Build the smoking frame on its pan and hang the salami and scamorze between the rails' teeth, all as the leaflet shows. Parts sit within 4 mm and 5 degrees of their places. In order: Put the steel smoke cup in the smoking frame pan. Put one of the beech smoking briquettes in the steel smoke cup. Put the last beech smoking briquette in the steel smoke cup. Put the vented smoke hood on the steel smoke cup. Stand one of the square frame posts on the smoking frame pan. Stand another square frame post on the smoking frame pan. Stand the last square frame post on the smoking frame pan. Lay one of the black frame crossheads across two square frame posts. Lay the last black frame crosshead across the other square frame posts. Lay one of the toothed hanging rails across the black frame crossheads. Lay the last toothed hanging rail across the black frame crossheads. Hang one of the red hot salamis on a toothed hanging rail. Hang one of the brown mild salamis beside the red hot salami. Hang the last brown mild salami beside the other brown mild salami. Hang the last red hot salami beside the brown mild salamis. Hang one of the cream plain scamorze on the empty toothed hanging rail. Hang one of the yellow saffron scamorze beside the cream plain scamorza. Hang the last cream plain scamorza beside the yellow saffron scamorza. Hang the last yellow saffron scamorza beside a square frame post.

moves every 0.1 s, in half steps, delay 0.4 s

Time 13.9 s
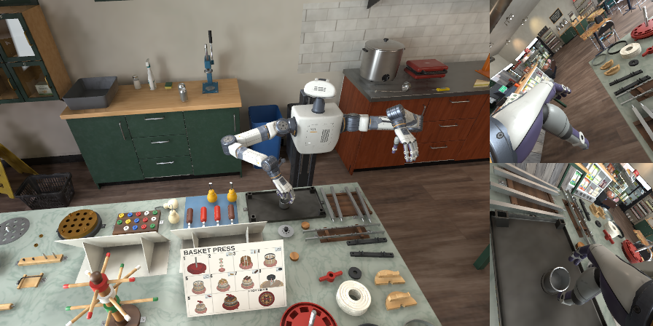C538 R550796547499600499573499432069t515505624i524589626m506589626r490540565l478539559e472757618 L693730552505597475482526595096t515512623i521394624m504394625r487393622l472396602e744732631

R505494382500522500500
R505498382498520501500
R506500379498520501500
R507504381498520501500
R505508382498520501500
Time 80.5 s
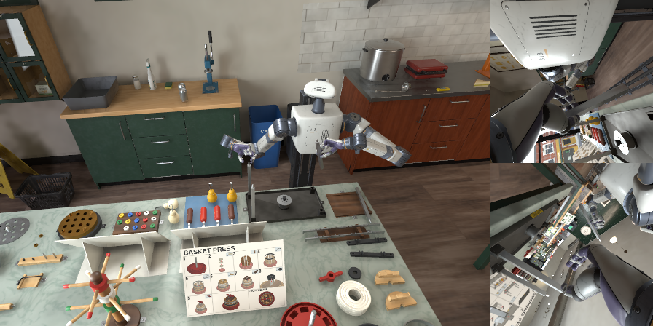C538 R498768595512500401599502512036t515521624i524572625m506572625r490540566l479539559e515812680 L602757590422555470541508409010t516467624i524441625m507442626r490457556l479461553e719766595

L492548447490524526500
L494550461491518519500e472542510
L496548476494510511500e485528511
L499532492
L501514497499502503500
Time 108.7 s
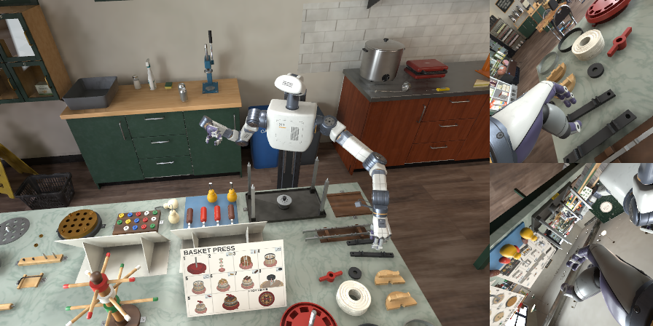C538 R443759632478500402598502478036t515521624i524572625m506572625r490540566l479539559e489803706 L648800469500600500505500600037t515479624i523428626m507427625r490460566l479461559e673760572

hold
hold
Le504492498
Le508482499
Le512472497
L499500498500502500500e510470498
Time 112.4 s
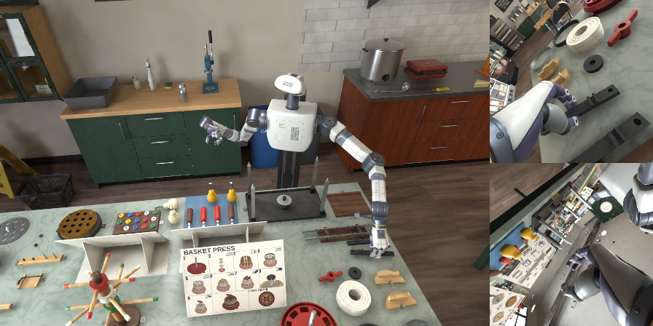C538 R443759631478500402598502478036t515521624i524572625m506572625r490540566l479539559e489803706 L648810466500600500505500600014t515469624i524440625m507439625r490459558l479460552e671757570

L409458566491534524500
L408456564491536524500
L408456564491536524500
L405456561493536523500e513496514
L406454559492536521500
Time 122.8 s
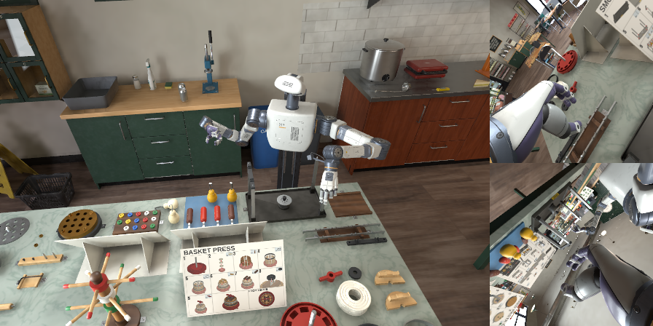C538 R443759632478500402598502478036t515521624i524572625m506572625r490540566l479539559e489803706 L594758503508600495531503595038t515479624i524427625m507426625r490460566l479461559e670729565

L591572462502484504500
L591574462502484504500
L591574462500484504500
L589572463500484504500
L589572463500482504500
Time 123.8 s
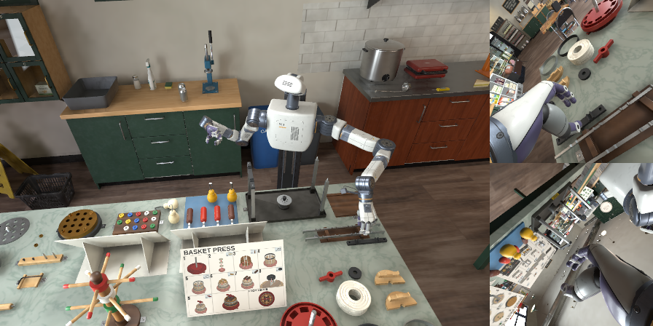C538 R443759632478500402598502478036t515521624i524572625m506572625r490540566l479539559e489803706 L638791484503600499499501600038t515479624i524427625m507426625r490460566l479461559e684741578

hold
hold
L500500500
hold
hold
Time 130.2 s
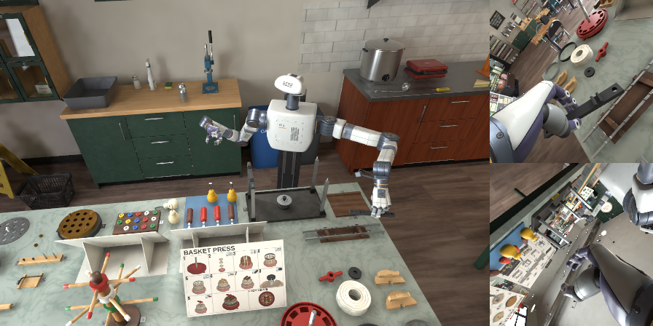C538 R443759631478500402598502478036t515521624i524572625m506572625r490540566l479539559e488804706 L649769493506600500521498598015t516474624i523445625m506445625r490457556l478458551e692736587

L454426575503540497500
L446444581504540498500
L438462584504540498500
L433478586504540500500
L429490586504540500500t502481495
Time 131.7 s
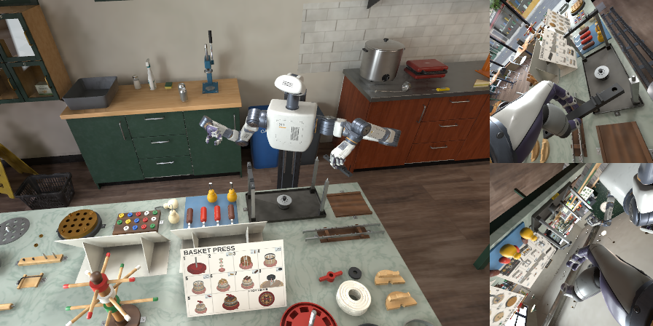C538 R443759632478500402598502478036t515521624i524572625m506572625r490540566l479539559e489803706 L611738545507600498592494538015t516475624i524445625m505445625r490457556l478458551e693728589

L480528509502512504500
L491518504
Lt501483495i498509496
hold
Lt501482495m500508496
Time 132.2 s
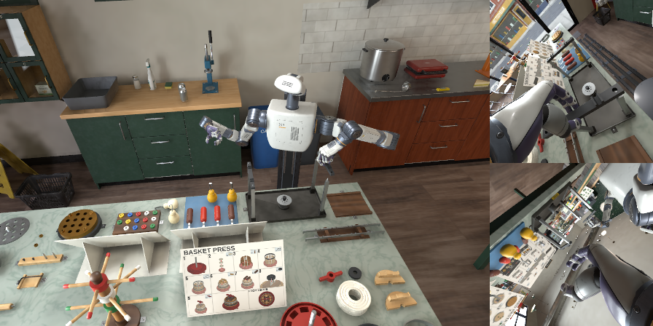C538 R443759632478500402598502478036t515521624i524572625m506572625r490540566l479539559e489803706 L598741552501600499599499511015t516475624i524445625m506445624r490457556l478458551e688728583

Lt502481495l501502502
hold
hold
Ll501502502
hold
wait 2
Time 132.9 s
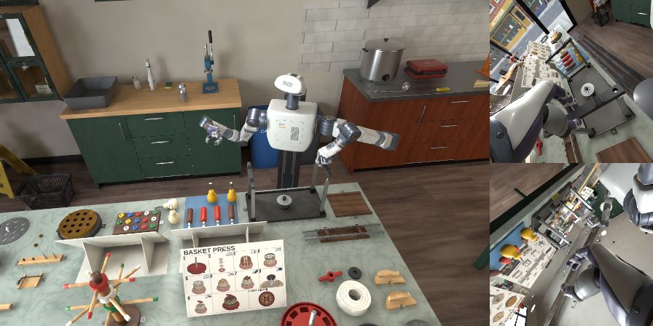C538 R443759632478500402598502478036t515521624i524572625m506572625r490540566l479539559e489803706 L598743552501600499599500511015t516475624i524445625m507445624r490457556l479460552e688729583

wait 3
L496498500503502503500
L490498498507502506500
L490502498
L495508498
L500510500
L501510502
L501510502
L500510500
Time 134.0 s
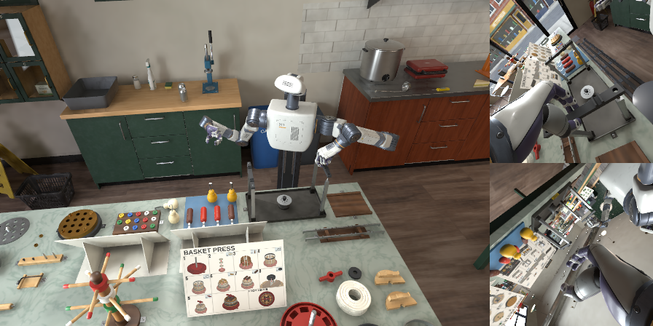C538 R443759632478500402598502478036t515521624i524572625m506572625r490540566l479539559e489803706 L596743552498600502599502510015t516475624i524445625m507445624r490457556l479462554e688730582

L500510500
L500510500
L500510500
L500508500
hold
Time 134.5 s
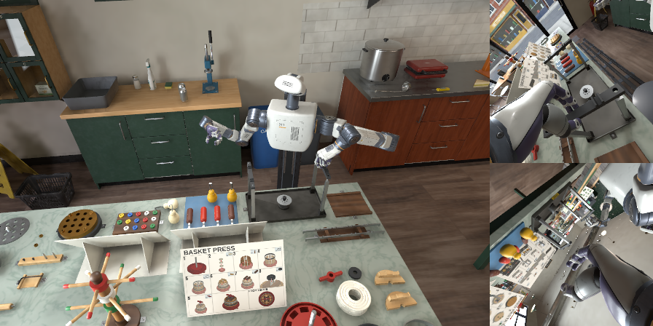C538 R443759632478500402598502478036t515521624i524572625m506572625r490540566l479539559e489803706 L596745552498600502599502510015t516475624i524445625m507445624r490457556l479462554e688731583

hold
hold
L500506500
L500512500
L500518500
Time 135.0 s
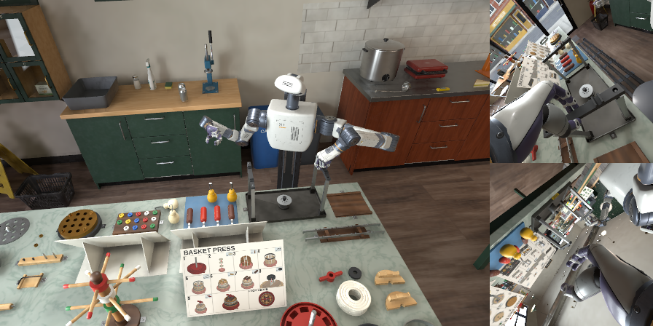C538 R443759632478500402598502478036t515521624i524572625m506572625r490540566l479539559e489803706 L596748552498600502599502510015t516475624i524445625m507445624r490457556l479462554e689731583

L500518500
hold
hold
hold
L500502500t501490498i499504498m500504498
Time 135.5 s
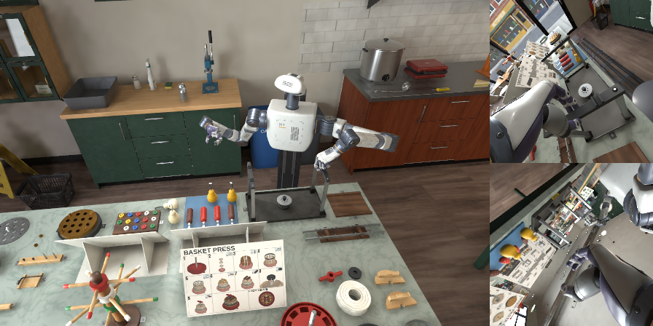C538 R443759632478500402598502478036t515521624i524572625m506572625r490540566l479539559e489803706 L596750552498600503600502510015t516475624i524445625m507445624r490457556l479462554e689732584

Lt500499500i500501500m500501500
Lt500502500i500498500m500498500
Lt500504500i500496500m500496500
Lt500509500i500487500m500486500r500501502l500500501
Lt499508500i500483500m500484500r500500504l500500502
Lt499501500i499488500m499488501r500501503l500499504
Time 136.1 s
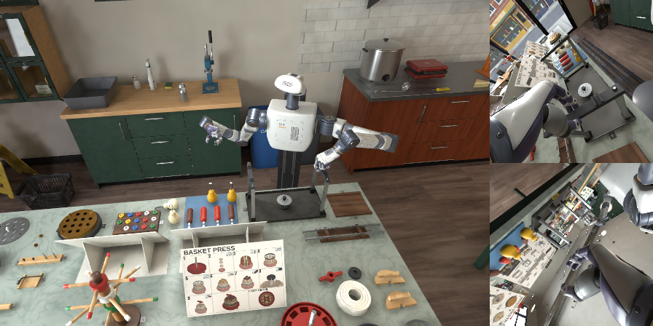C538 R443759632478500402598502478036t515521624i524572625m506572625r490540566l479539559e489803706 L596751552498600502599502510016t516476624i525444625m507445624r490457556l479462554e689732584

Lt499496500r500503504
Lr500502504l500499503
Lr500502504l500500502
Lr500500502
Lr500500502
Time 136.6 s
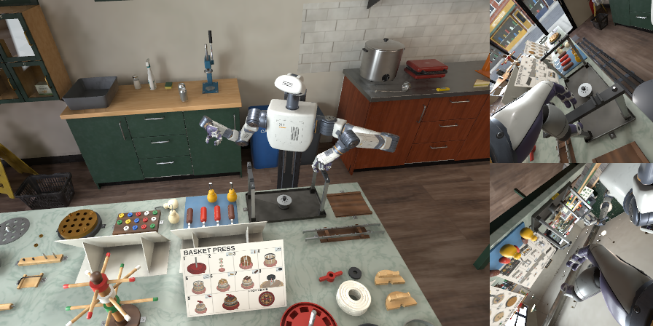C538 R443759632478500402598502478036t515521624i524572625m506572625r490540566l479539559e489803706 L596751552498600502599502510041t516484624i524428625m507428625r490457559l479462556e690732584

L500492500
L500480500r500500502
L501462497500496500500e496482495
L504446494500488500500
L505440491500478500500
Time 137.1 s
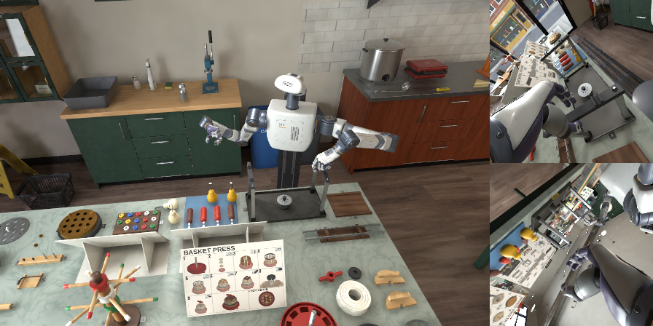C538 R443759632478500402598502478036t515521624i524572625m506572625r490540566l479539559e489803706 L596751552498600502599502510038t515480624i524427625m506427625r491460565l478461559e690732584

L506446489500470500500
L508454479498464501500
L513462470498460501500
L517468460498458501500
L523476448499460498500
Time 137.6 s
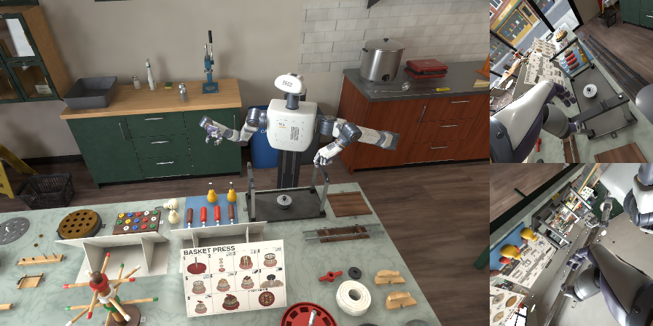C538 R443759632478500402598502478036t515521624i524572625m506572625r490540566l479539559e489803706 L597740551498600502598502520038t515480624i524427625m506427625r491460566l479461559e689729583

L527484438499460498500
L530488430499460498500
L532492425497460499500
L534494419497460499500
L536498417498460501500e492492492
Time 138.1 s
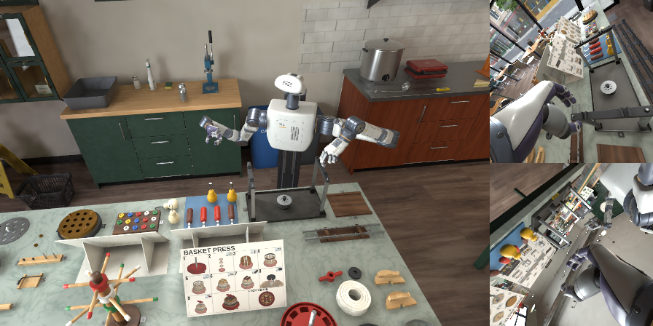C538 R443759632478500402598502478036t515521624i524572625m506572625r490540566l479539559e489803706 L601732541497600501586502551038t515480624i524427625m506427625r491460566l479461559e688726583

L537502416498460501500
L539510415497458499500
L536522417497460499500
L533538420497460499500
L531554425497460499500
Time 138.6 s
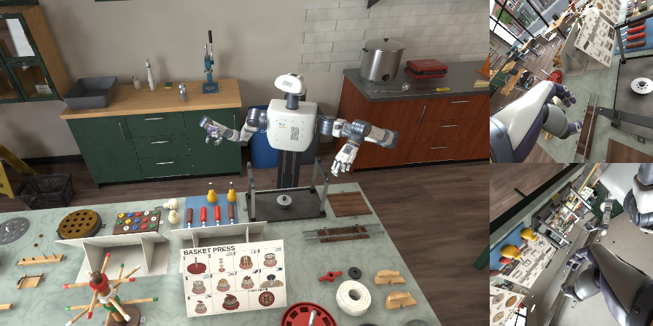C538 R443759632478500402598502478036t515521624i524572625m506572625r490540566l479539559e489803706 L609731522497600499564502577038t515480624i524427625m506427625r491460566l479461559e686724581

L528574435497460499500
L526592445497462499500
L519606459497468499500e502524499
L513614470497472499500e506526504
L508616479498476501500
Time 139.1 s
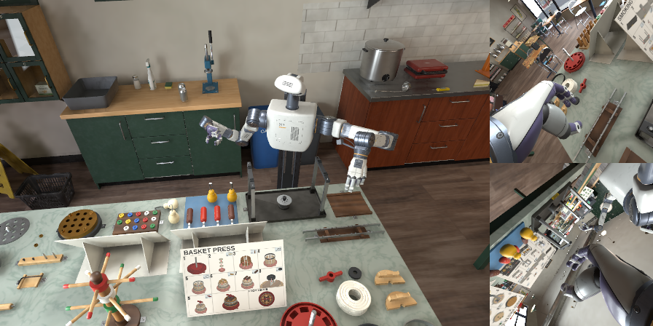C538 R443759632478500402598502478036t515521624i524572625m506572625r490540566l479539559e489803706 L618739503499600497534503594038t515480624i524427625m506427625r491460566l479461559e683725577

L505616487500478500500
L504618489500480500500
L503620492499480498500
L503616492497482499500
L503614492498482501500e490532491
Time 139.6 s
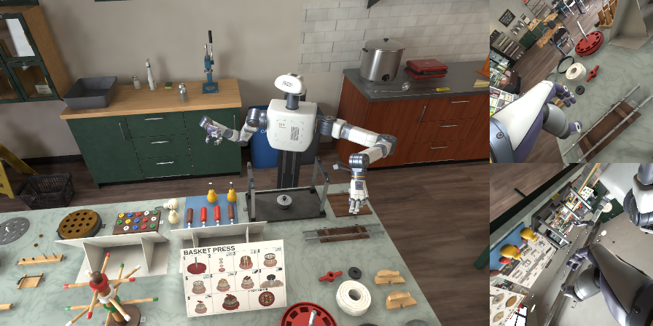C538 R443759632478500402598502478036t515521624i524572625m506572625r490540566l479539559e489803706 L622765494499600496510504599038t515480624i524427625m506427625r491460566l479461559e684732577

L504604494498484501500e490526491
L502584495500490500500
L501556497
L499526498500498500500
hold
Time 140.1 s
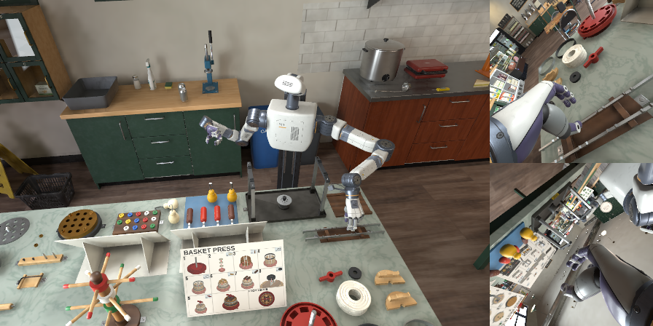C538 R443759632478500402598502478036t515521624i524572625m506572625r490540566l479539559e489803706 L623793492500600496494504600038t515480624i524427625m506427625r491460566l479461559e683740576

L501500502
hold
hold
hold
hold
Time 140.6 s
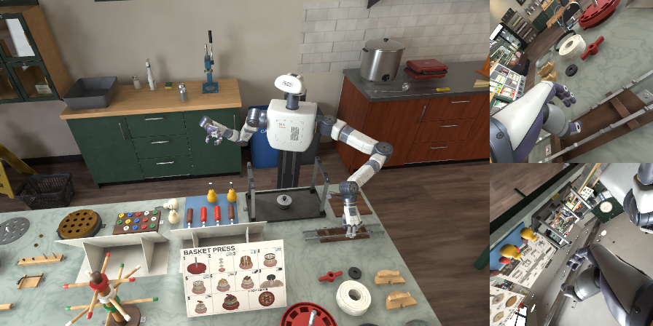C538 R443759632478500402598502478036t515521624i524572625m506572625r490540566l479539559e489803706 L623803491500600496490505599038t515480624i524427625m506427625r491460566l479461559e681744575

Le498486496
Le498474495
L499498498e497462493
Le494464492
Re500498500 Le494462492
Re498498501 Le492462492
hold
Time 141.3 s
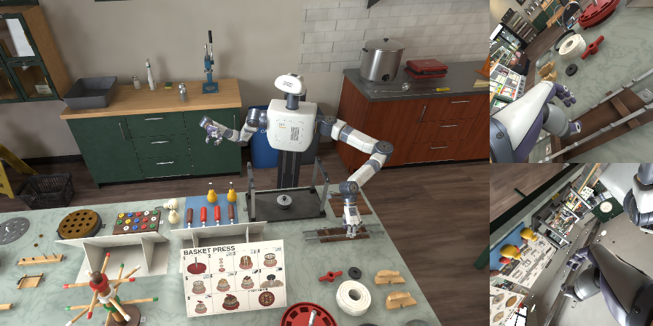C538 R443759632478500402598502478036t515521624i524572625m506572625r490540566l479539559e489803706 L623803491501600496490504599038t515480624i524427625m506427625r491460566l479461559e681741574

hold
Le497494497
hold
hold
hold
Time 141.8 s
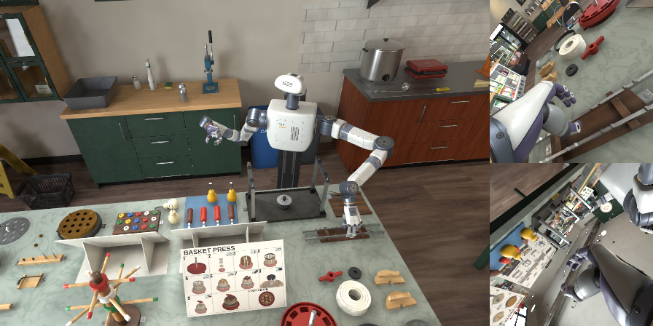C538 R443759632478500402598502478036t515521624i524572625m506572625r490540566l479539559e489803707 L623803491501600495490505599038t515480624i524427625m506427625r491460566l479461559e680733573

L501522502t500496500i500504500m500505500
L502540504t500495500
L502548504i500504500m500505500
L502538499t500496500i500504500m500504500
L500522500t500496500i500504500
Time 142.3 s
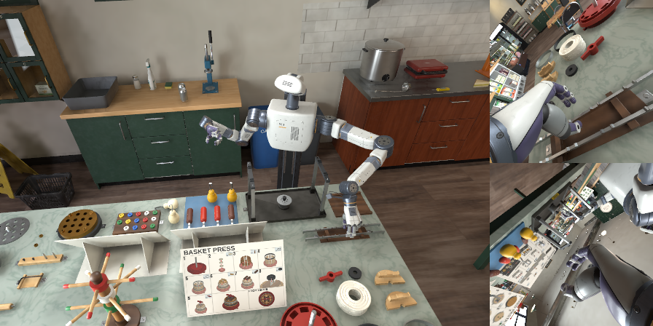C538 R443759632478500402598502478036t515521624i524572625m506572625r490540566l479539559e489803707 L623803491501600496490505599038t515480624i524427625m506427625r491460566l479461559e679732573

L500508500t500498499i500501500m500502499
L500500500t500492498i500503499m500505498r499499498l500500499
Lt500498500i500501500m500501500r499500500l501500500
Lt500494499i500503499m500503499r500500499l500500499
L500500500t501491498i499505499m500504499r500500497l501500497
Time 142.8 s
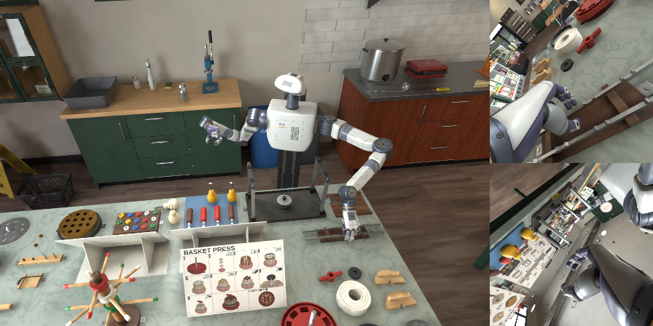C538 R443759631478500402598502478036t515521624i524572625m506572625r490540566l479539559e489803707 L623812492501600496490504599024t515473624i524434625m506434625r491460566l479461559e678736572

Lt500499501i500502501m500503501r500500501l500500501
Lt499502502m500502502
Lt499502502i501502501m500503501
Lt500497501i500505500m500505500
Lt500495500i500506500m500505500
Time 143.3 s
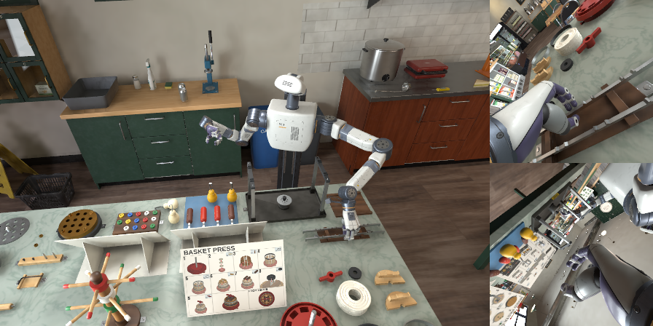C538 R443759632478500402598502478036t515521624i524572625m506572625r490540566l479539559e489803706 L623812492501600496490504599012t516465622i523438624m506439624r490460564l479461558e678736572

Lt500494500i500505500m500505500
Lt500495500i500506500m500500499
Lt500500499
Lt501493497i499503498m500505498r500500499l500500499
Lt501487495i498506497m500508497r500500497l501500497
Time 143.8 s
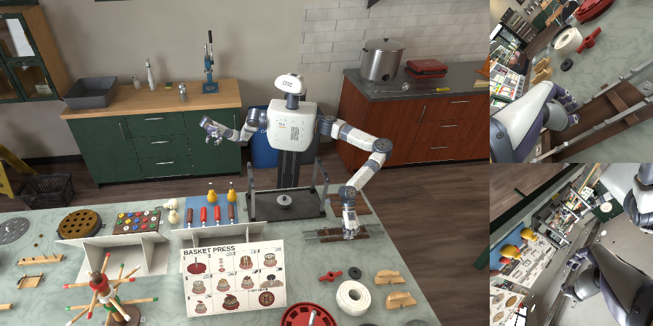C538 R443759632478500402598502478036t515521624i524572625m506572625r490540566l479539559e489803707 L623812492501600496490504599006t515464625i524442626m506444626r490460566l478461560e678736572

Lt502482494i498507497m499509497
Li498507497r500500497l501499497
Lr500500497
Lt502484494r500500497l501500498
Lr500500497l500500498
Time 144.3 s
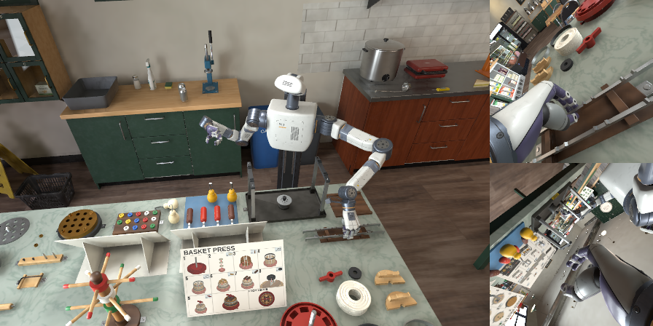C538 R443759631478500402598502478036t515521624i524572625m506572625r490540566l479539559e489803706 L623812492501600496490504599002t515462624i524445625m507445625r490460565l479461559e678736572

hold
Lr500499497l500500498
hold
Lr500499498l500499498
hold
L500496500
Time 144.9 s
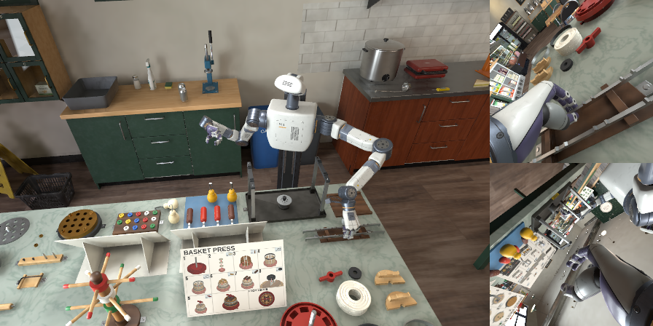C538 R443759632478500402598502478036t515521624i524572625m506572625r490540566l479539559e489803707 L623812492501600496490504599001t515461624i523445625m506445626r490460559l479460554e678736572

L500480500t501484494r500499499l500499499
L500460500
L500446500e505476507
L500448500m500509495r499498499
L498464501
hold
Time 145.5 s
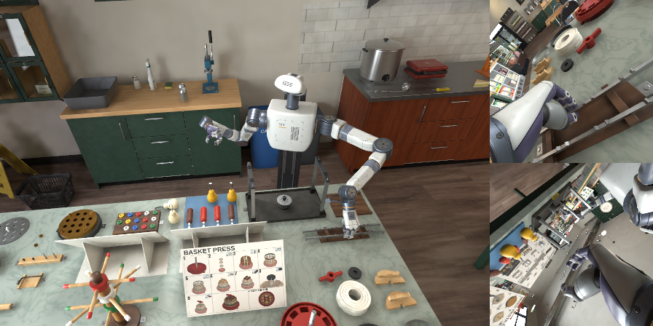C538 R443759631478500402598502478036t515521624i524572625m506572625r490540566l479539559e489803706 L623810492501600496490504599001t515461624i523445625m506445626r490458557l478459551e679735572

hold
hold
hold
Ll501501502
hold
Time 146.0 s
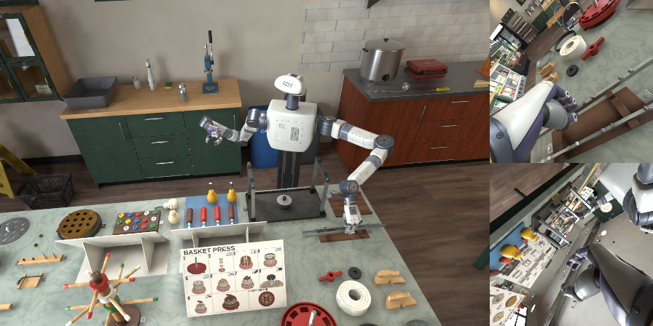C538 R443759631478500402598502478036t515521624i524572625m506572625r490540566l479539559e488803707 L623802492501600496490504599001t515461624i523445625m506446625r490457556l478458551e680732573

Lm499507496
Ll501501501
Lt501485494
Ll501501501
hold
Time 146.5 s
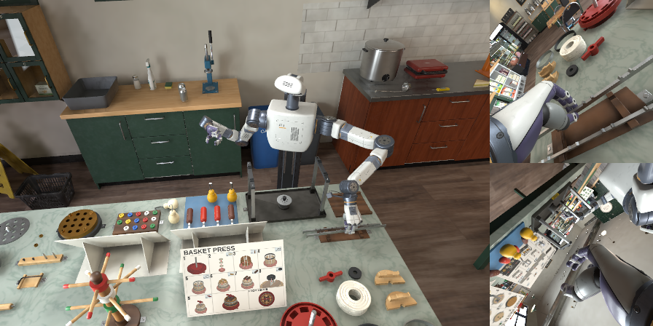C538 R443759631478500402598502478036t515521624i524572625m506572625r490540566l479539559e488803707 L623802492501600496490504599001t515461624i523445625m506446625r490457556l478459552e680732573

hold
hold
L485472506
L468442512500502500500
L452416519
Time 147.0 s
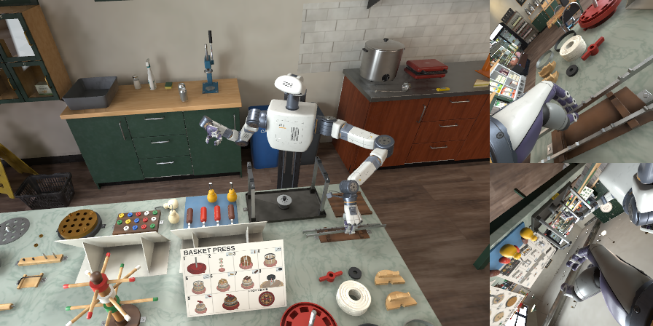C538 R443759631478500402598502478036t515521624i524572625m506572625r490540566l479539559e488804707 L623802492501600496490504599001t515461624i523445625m505446625r490457556l479461553e680732573

L445408524502504499500
L441402526e482460488
L441402524e476458484
L438404527500502500500e474454485
L435410531500504500500
